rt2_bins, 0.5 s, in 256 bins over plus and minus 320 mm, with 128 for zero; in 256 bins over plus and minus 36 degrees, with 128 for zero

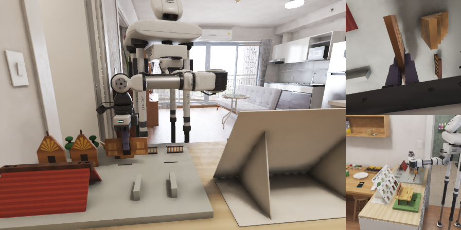R 592 -305 95, 0 0 -100, -96 27 0, 8. Base. Camera 1195 -348 344, -91 34 -23, 35 94 -1

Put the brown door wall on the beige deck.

0 135 176 138 129 129 130 255 128 128 128
